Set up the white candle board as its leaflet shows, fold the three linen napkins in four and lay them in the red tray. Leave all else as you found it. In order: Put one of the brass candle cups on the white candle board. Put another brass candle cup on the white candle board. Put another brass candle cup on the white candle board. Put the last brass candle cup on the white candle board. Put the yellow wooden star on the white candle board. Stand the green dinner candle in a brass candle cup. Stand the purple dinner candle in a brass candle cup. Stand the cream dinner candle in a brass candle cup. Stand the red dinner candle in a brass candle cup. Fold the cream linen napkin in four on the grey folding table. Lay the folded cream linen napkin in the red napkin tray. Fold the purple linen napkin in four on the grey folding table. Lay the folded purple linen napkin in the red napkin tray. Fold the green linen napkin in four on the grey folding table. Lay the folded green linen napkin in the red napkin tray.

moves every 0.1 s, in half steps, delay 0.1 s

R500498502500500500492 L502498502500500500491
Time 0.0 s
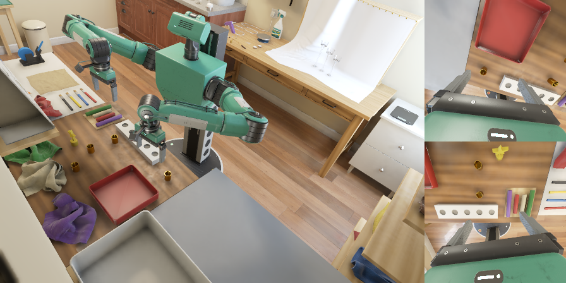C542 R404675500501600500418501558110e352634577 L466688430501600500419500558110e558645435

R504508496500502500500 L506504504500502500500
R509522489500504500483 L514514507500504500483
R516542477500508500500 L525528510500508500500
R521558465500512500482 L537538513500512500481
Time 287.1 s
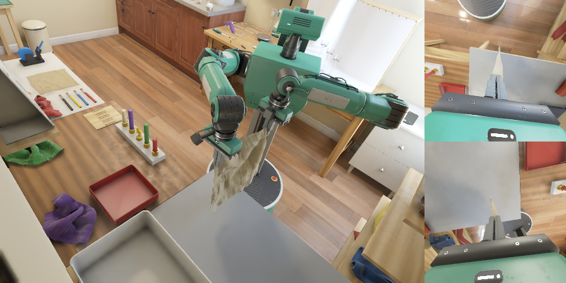C542 R525651389503600503430500571002e514611480 L571651434494600494570500428002e666608431

R498524502498500496500 L498524502498500498500
R496540500496500496500 L496540502496500496500
R492550501496500496500 L494550502494500496500e484512495
R490554503494500494500 L494556504494500496500
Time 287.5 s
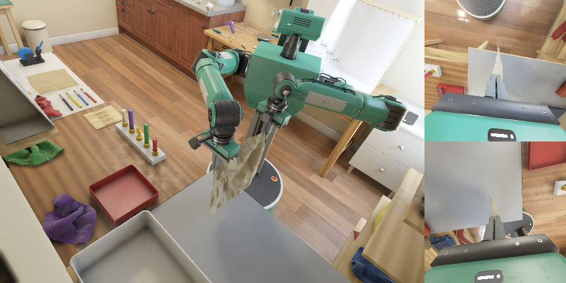C542 R524656389505600502430502572002e511613480 L570656434496600493570498428002e665610430

R487556507494500494500 L491556507494500496500
R483552517494500496500 L483552517494500496500
R476548524496500496500 L476548526496502496500
R472542532496500496500 L472544532496500496500
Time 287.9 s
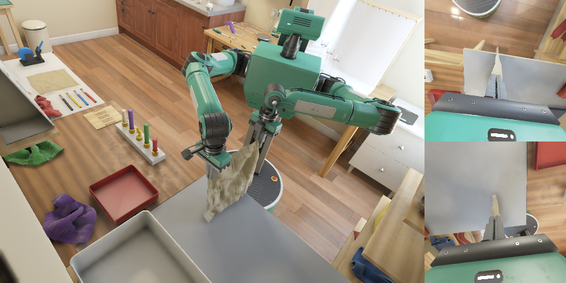C542 R521669390509600498430507571002e501618483 L568669435499599489570493429002e660614429

R469540534 L469540534496500498500e456508503
R469538536498500498500e458512527 L469538534
R471538534496500496500 L472538532496500498500
R471538534496500496500 L471540534
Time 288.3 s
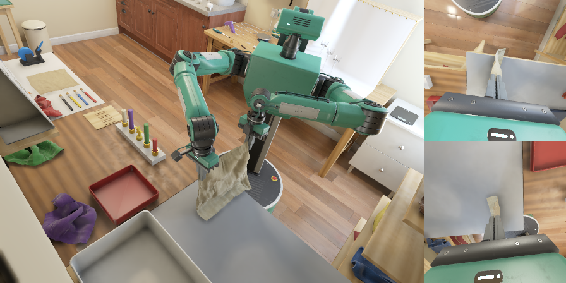C542 R514679396511599496431511571002e489620491 L561679442501599487569490429002e651616429

R469540534 L469540534496500498500
R471540534498500498500 L470538532496500498500
R471538534496500498500 L471540534498500498500
R471538534496500496500 L471540534498502498500
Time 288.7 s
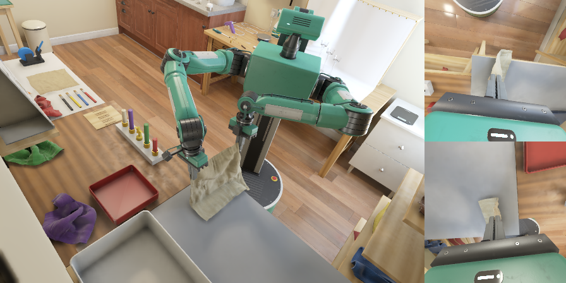C542 R508688404514599494431514571002e479624498 L554688449504599484569486429002e640619430

R471538534 L471538534496502498500
R469536536498500498500 L469536536496500498500e447514516
R469534536 L467534536e447514518
R467532538 L467534538
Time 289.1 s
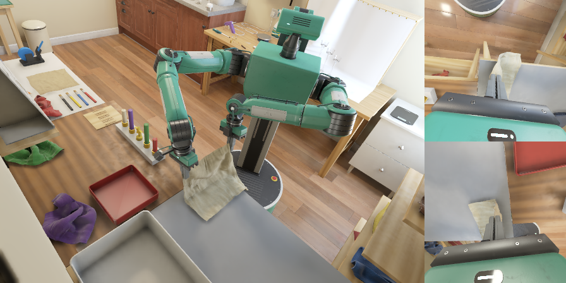C542 R500697411516598492432517571002e471628506 L547697456506598482569483429002e629623433

R467532538 L467532538500500500500
R467530538 L467530538
R467528538e477514534 L467530538
R465528540e480510533 L467530540
